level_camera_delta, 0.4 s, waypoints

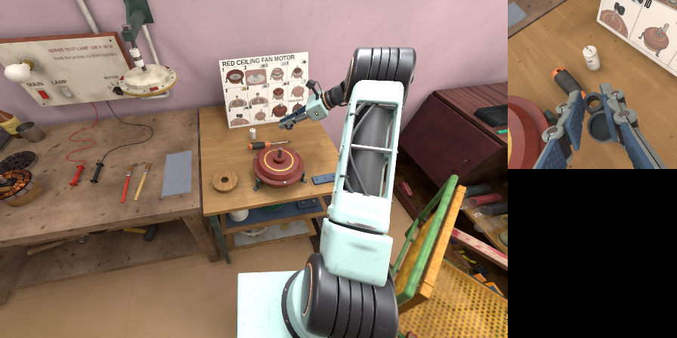R 127 543 681, -71 67 20, 28 0 96, 23. Base. Camera 669, 0 78 62, 100 0 0

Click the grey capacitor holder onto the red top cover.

R476433348499472503487 B500500500
